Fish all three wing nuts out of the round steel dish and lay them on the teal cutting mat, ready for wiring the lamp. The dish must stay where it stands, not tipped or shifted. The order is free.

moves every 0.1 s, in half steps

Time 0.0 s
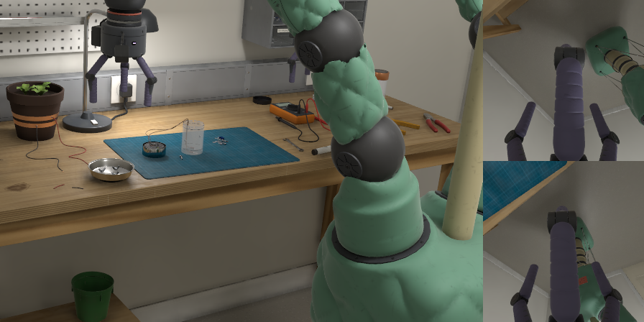C520 R547615724500600500583500556102e609531665 L448606620500600500583500556102e506519559

R502498499 L502496499
L501502511501502502500
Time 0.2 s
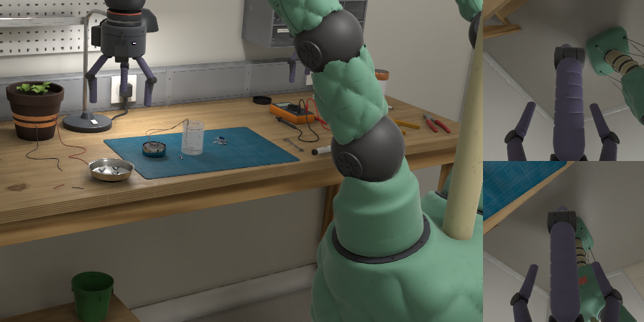C520 R547615724500600500583500556102e609531665 L448606620500600500583500556102e506519559

L499512528502506504490
L494528556505508504500
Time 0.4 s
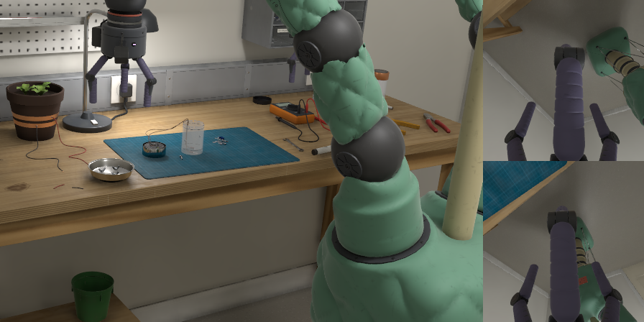C520 R547615724500600500583500556102e609531665 L447608622499600501584500554102e505520560

L489542581505510504477
L485552602506512506500
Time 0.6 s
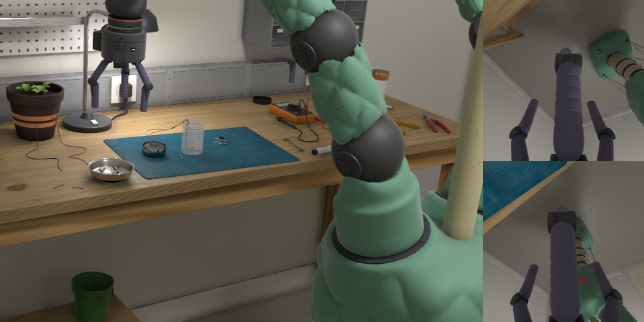C520 R547615724500600500583500556102e609531665 L446612629498600502585501552085e503522564

L484558613506514506472
R504496498 L483560619507514508500
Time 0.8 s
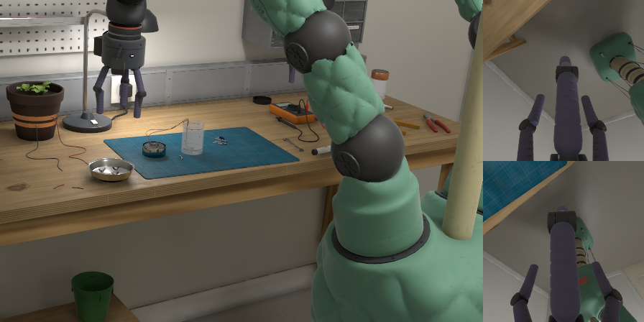C520 R547615724500600500583500556102e609531665 L444617639497600503587501548065e499526570

L483562619507514508480
L483562619507514510500
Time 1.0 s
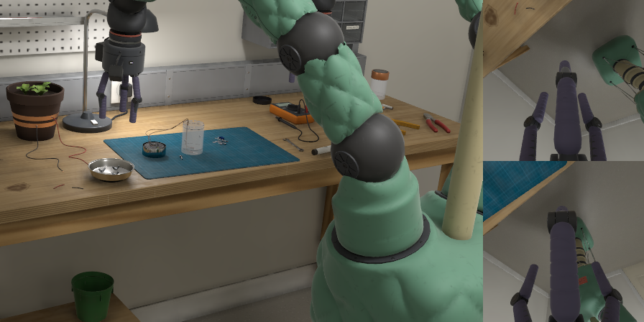C520 R547615724500600500583500556102e609531665 L443622649495600505589502545051e496530578

L484562618507514510479
L484562620507516510500
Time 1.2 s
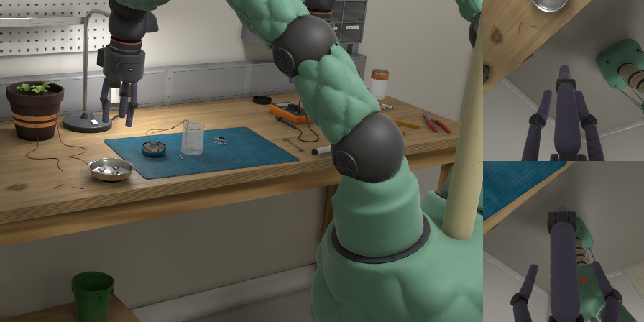C520 R547615724500600500583500556102e609531665 L441628659493600507591504541037e494536585

L483562619507516510482
L483564619507516510500
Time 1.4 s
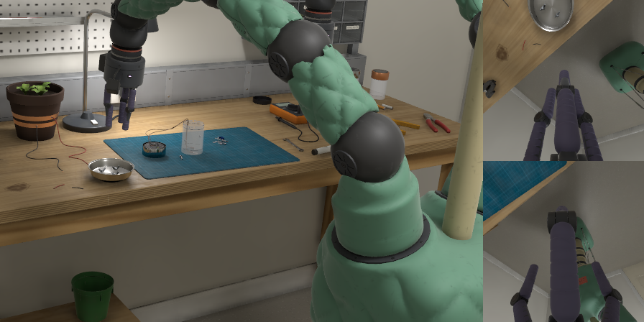C520 R547615724500600500583500556102e609531665 L440632667492599508592505538029e492542593

L483566616507514510491
L484570613509514509500
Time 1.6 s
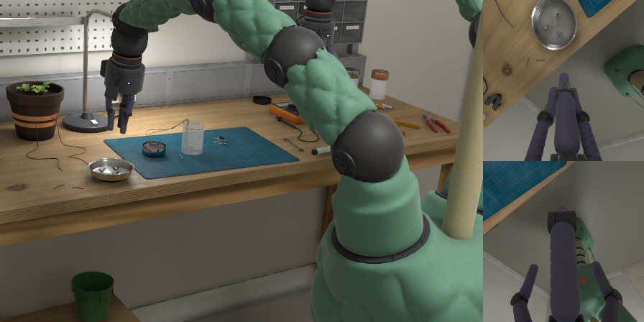C520 R547615724500600500583500556102e609531665 L438639679489599511594506533020e491549601

L483574612508514507500
L483578607507514508500
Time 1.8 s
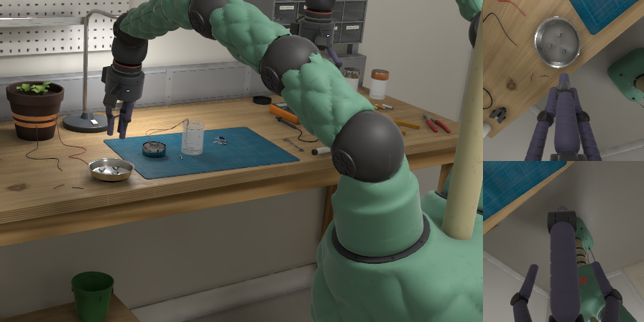C520 R547615724500600500583500556102e609531665 L437644686489599513595507530020e491558608

L485580602507514508500
L488574586507512508500
